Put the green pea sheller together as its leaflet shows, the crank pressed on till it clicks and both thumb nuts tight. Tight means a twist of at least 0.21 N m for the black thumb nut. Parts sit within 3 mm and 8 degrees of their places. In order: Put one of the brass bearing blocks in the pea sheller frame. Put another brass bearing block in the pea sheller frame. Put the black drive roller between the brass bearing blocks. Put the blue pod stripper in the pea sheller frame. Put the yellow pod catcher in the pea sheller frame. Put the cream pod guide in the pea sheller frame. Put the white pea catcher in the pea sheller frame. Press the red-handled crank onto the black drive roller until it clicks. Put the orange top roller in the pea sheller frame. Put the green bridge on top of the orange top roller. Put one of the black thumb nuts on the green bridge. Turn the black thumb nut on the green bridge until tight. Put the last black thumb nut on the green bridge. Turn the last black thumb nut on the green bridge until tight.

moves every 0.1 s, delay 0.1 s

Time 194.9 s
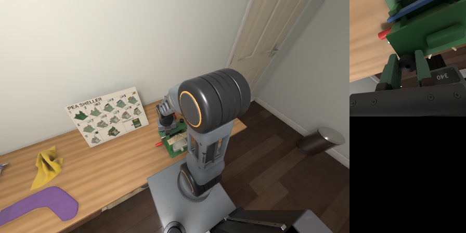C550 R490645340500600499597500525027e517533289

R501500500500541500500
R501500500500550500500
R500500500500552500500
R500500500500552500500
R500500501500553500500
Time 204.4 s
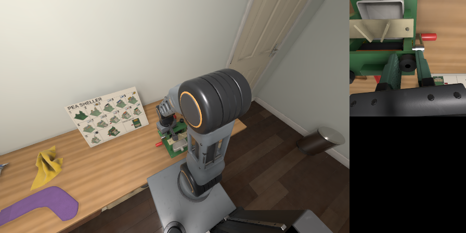C550 R491645339500600500415500447027e517533289

R500499503500553501500
R500499503500553501500
R500499503500552501500
R501499503500552501500
R501499503501552500500
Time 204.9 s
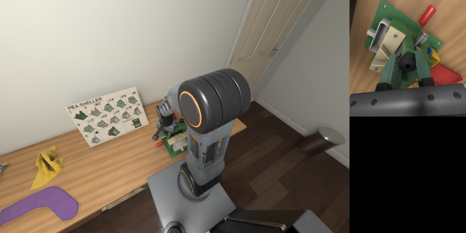C550 R490645339500600500409500541027e517533289

R501499502501553500500
R501499502501553500500
R501499502501551500500
R502499502500552500500
R502499502500552500500
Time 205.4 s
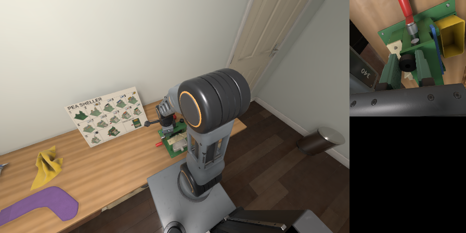C550 R490645339500600500482500598027e517533289

R502499502500552500500
R502498501500552500500
R502498501500549500500
R501498501500531500500
hold
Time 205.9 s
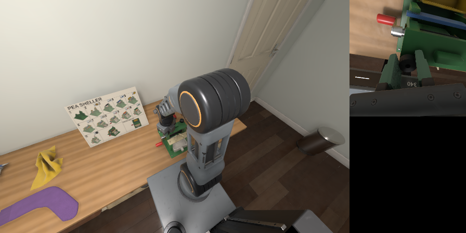C550 R490645339500600500570500572027e517533289

hold
hold
R501498501500500500510
R501498501500500500508
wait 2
R501499500
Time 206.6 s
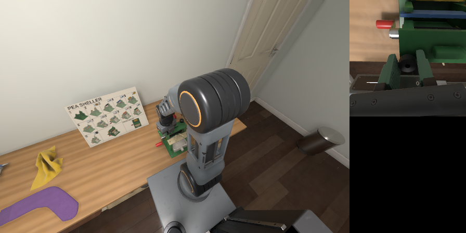C550 R490645340500600500577500564034e517533289

hold
R500500500500488500500
R500500500500467500500
R500500500500453500500
R500500500500448500500
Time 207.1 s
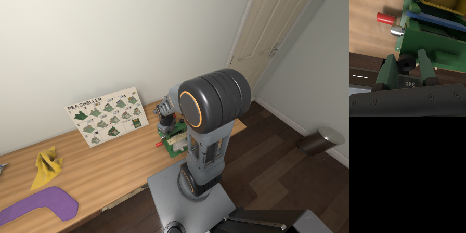C550 R490645340500600500553500585035e517533289

R500500500500448500500
R500500500500448500500
R500500500500448500500
R500500500501448500500
R500500500501447500500
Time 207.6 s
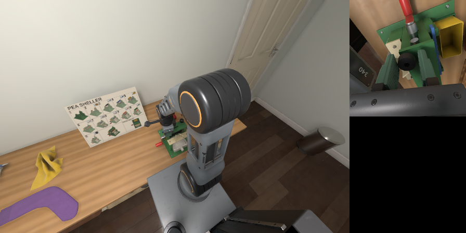C550 R490645340500600500460500592035e517533289

R500500500500449500500
R500500500500448500500
R501500500500448500500
R501500500500448499500
R500500500500448499500
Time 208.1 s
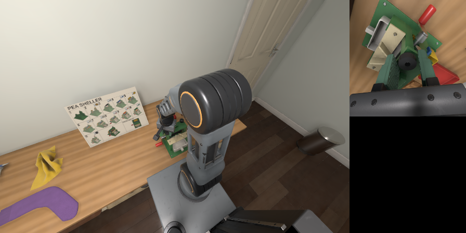C550 R491645340500600500402500519035e517533289

R499500500500448500500
R500500500500448500500
R500499500500449500500
R500500500500448500500
R500500500500448500500
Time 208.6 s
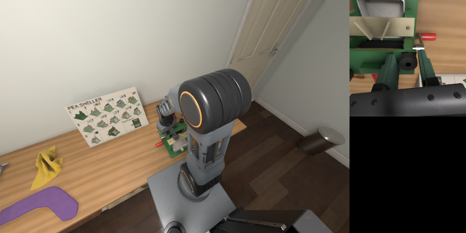C550 R490645340500600500429500430035e517533289

R500500500500448500500
R500500500500448500500
R500500500500448500500
R500500500501448500500
R500500500501448500500
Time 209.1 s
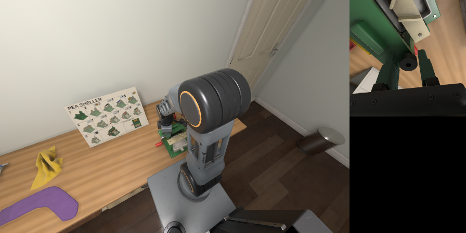C550 R490645340500600499518500402035e517533289

R500500500500448500500
R500500501500448500500
R501500501500448500500
R501499500500448500500
R500499500500448500500
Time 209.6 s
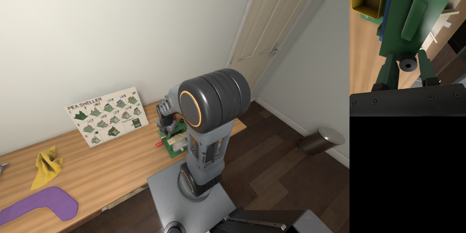C550 R491645340500600499592500460035e517533289

R500500500501448500500
R500500500501460500500
R500500500500480500500
hold
hold
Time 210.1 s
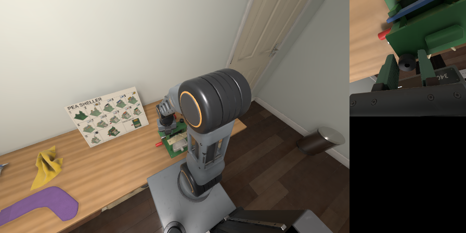C550 R490645340500600500597500525035e517533289

R500500500500501500465
hold
hold
hold
hold
hold
